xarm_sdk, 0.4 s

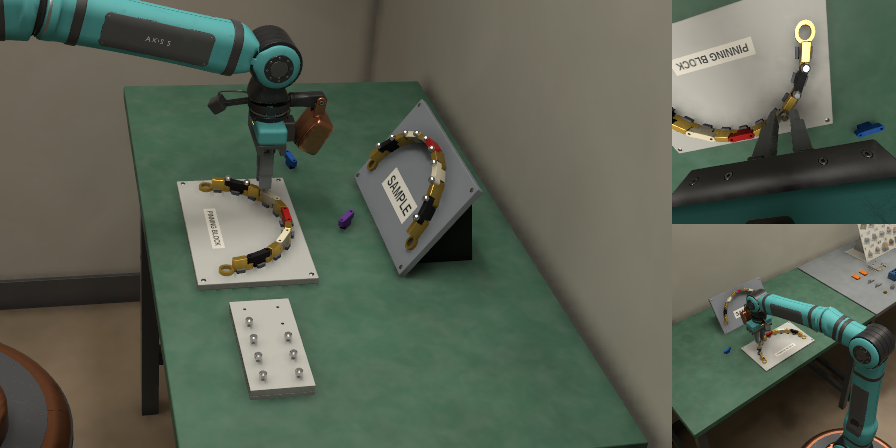R 602 209 58, 0 0 -100, -27 96 0, 18. Camera 738 -1436 1027, 0 84 -54, 99 6 9
arm.set_servo_cartesian([601.5, 209.3, 58.1, -180.0, -0.2, -164.1])
arm.set_gripper_position(136)

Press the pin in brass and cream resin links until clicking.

arm.set_servo_cartesian([601.8, 209.6, 63.0, -180.0, -0.2, -164.0])
